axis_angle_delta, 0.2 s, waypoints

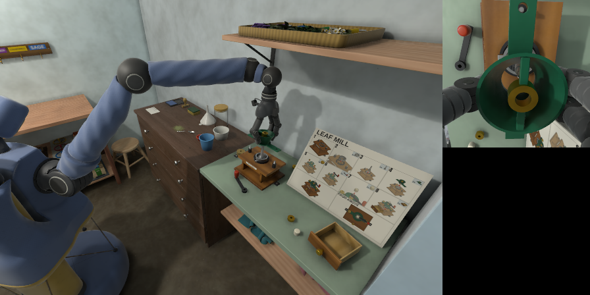R 315 -1064 205, -2 1 -100, 71 -71 -2, 49, tips 0 -34 175, 15 38 178, -15 38 178. Base. Camera -509 -1015 699, 82 14 -56, 16 -99 -2

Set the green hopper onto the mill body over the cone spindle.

position: 0.3 0.3 -1.7; rotation: 0.31 -0.13 0.94 1.7; gripper: 3.5; thumb: 0.0 2.5 -0.8; index: 0.0 -2.6 -0.7; middle: 0.0 -2.5 -0.6
base: 0.0 0.0 0.0
